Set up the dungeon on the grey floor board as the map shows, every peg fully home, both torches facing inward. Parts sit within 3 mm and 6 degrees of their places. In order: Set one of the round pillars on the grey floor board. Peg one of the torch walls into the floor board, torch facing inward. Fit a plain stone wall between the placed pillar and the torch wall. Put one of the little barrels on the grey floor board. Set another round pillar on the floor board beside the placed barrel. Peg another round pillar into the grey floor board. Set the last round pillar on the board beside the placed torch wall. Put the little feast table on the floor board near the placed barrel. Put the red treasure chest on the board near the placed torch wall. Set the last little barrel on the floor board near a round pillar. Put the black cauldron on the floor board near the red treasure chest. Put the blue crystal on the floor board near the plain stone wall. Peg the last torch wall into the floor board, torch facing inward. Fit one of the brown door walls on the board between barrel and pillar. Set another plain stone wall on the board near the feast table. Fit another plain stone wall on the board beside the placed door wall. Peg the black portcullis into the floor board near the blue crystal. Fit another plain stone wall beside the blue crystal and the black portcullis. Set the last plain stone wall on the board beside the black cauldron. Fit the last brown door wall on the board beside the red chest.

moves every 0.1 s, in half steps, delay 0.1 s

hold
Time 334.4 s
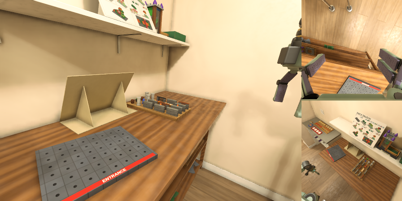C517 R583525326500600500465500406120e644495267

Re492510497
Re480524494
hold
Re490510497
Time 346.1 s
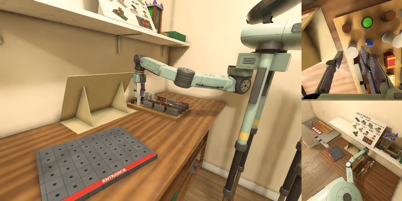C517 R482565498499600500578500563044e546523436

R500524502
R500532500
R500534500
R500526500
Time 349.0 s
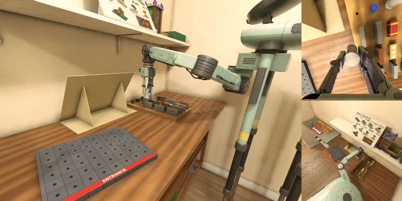C517 R497552470499600500577500564031e562508409

R516502391
R512500391
R508500390500498500500
R506500390
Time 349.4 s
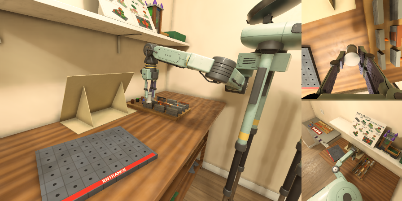C517 R501552446500600501577500564031e573509395

R504500392
R502500392
R500502390
R498502389498498500500e534480485
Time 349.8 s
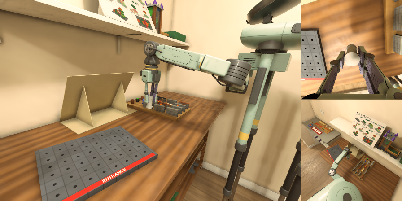C517 R501552422500600501576499564031e583511387

R498500389e529478489
R498498391e517490492
R496500393e511502493
R496500391
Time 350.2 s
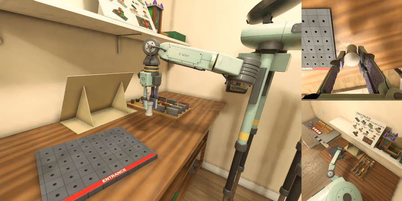C517 R501552398500600501576499565031e588509384

R496502389
R496504395498498500500
R496508411
R497510427
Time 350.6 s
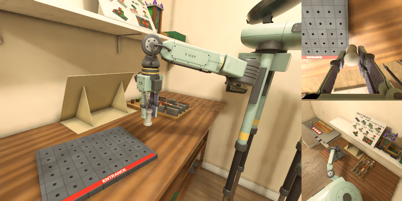C517 R500553374500600501575499566031e587510384

R496510451
R497512472
R497508490
hold
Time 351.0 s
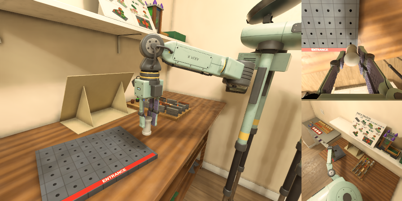C517 R499555362500600500575500566031e584511386

R500500500
hold
R500502500
R498514502
R498530502
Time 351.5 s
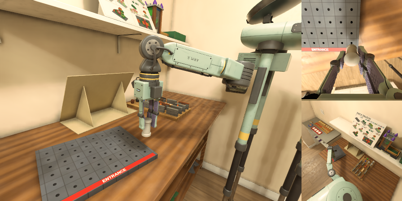C517 R499556362500600500575500566031e584512386

R498548500
R498558500
R500554500
R500542500
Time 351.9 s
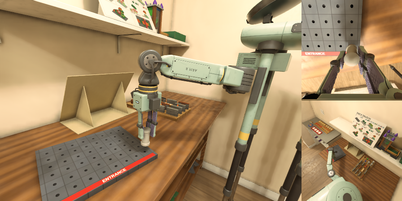C517 R499567362500600500575500566031e585516384

R502530500
R500522500
R500518500
R500514500
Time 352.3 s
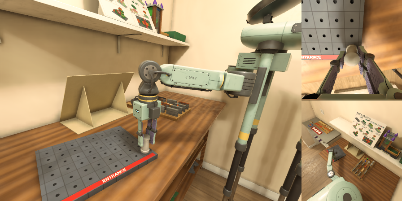C517 R499573362500600500575500566031e586520383

hold
hold
R500506500500500500510
hold
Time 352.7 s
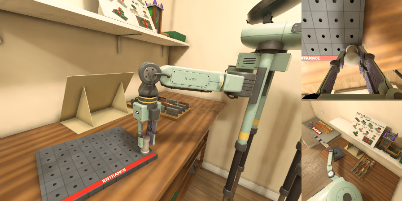C517 R499574362500600500575500566031e586521383

hold
hold
R500490500
R500478500
